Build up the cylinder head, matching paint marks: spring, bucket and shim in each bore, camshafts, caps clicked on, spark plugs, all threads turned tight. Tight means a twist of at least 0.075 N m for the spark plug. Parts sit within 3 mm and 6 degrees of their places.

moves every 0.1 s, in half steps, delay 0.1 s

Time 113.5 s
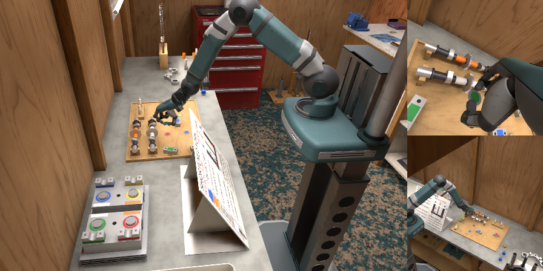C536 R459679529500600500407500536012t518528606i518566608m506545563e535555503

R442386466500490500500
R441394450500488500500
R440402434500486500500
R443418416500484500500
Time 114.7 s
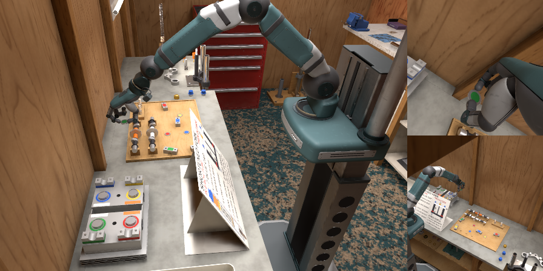C536 R432651469501600501400501496012t517528606i518566608m506545563e534550476

R488550373498480502500
R490554373498480502500
R490556375500480500500
R490558377500480500500
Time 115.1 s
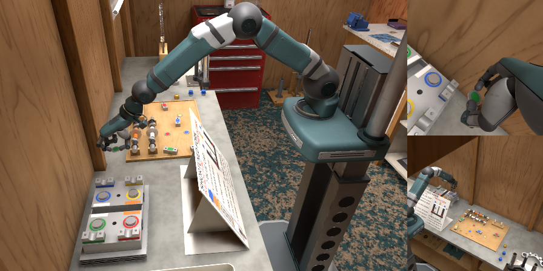C536 R429662443501600500402501481012t517528606i518566608m506545563e528560465

R490560377498482502500
R487562379498484502500
R487562381500484502500
R483556389500484502500
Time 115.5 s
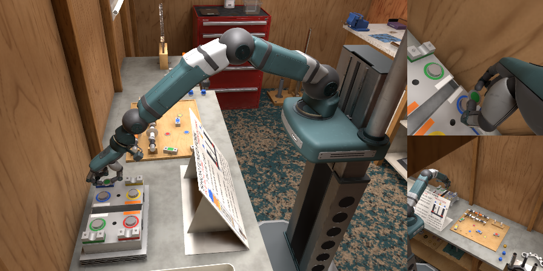C536 R426676417500600500405500468012t517528606i518566608m506545563e523575453

R482550401500486500500
R485538423498490500500
R489526447498494502500
R494512474
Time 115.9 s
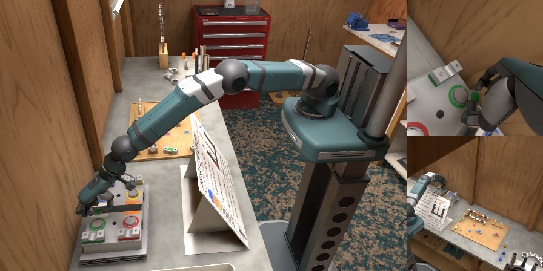C536 R423684400501600500408501461012t517528606i518566608m506545563e521592446

R499504490
hold
hold
R500504500
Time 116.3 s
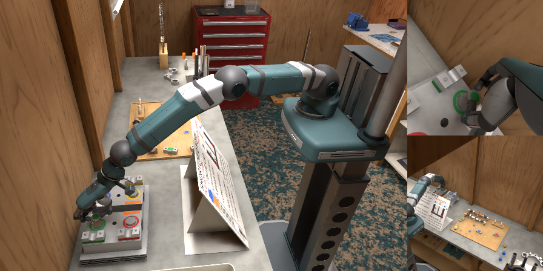C536 R423685399500600500408500461012t517528606i518566608m506545563e521593445

R500510500
R500516500
R500518500
R500520500
